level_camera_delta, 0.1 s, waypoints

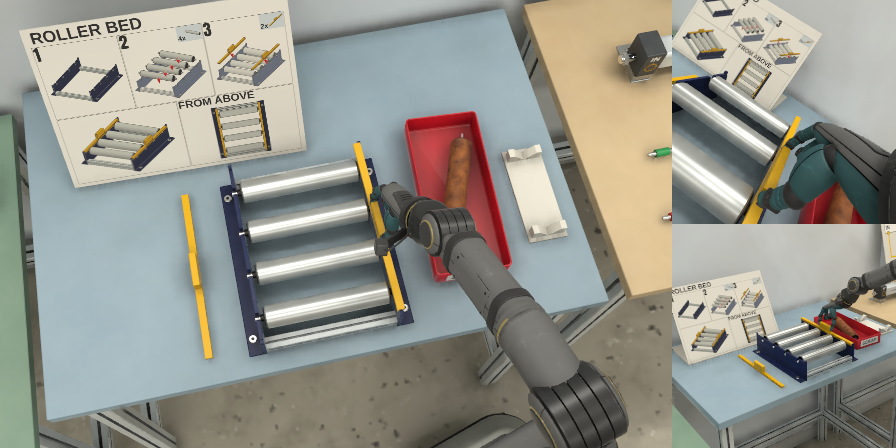R 78 1185 494, -27 96 -5, -20 -1 98, 36, tips 12 6 105, 15 72 105, 5 38 53. Camera 1284, 1 93 38, 100 -1 0

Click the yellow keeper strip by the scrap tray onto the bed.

R504506500495500518485t504529495i500473496m500500501
